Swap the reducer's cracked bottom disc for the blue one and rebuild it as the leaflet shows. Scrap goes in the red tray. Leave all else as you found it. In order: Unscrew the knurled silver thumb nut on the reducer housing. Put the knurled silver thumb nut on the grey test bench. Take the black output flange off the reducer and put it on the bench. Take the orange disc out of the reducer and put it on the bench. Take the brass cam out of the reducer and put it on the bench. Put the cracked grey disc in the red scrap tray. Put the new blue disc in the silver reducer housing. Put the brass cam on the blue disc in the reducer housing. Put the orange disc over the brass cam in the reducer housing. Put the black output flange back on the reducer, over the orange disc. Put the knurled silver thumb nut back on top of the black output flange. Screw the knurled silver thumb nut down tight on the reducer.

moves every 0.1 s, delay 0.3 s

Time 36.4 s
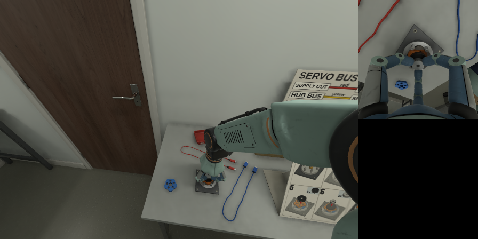C541 R530641321500600501496501400021t500481632i517509633m484509633e547517261

R500500500500553501500
R499500500500556501500
R500500500499557500500m499500500
R500500501499557500500
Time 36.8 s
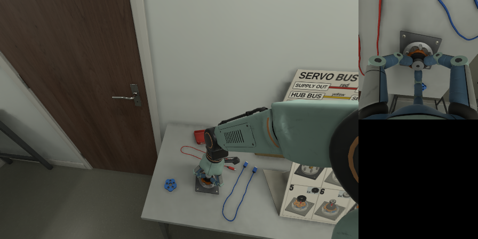C541 R530641321500600501437501423027t500478632i519511632m482511633e547517261

R500500501500557500500
R500500500500557500500
R500500499500556500500
R500500500500556500500
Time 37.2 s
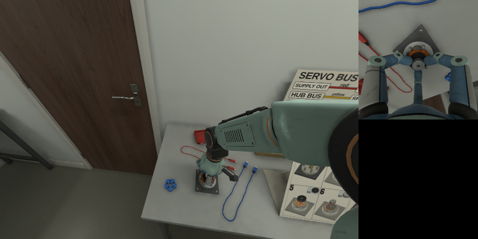C541 R530641321500600500401500487027t500478632i519511632m481510633e547518262

R500500500500556500500
R500500500499556500500
R500500500500557500500
R500500500500556500500
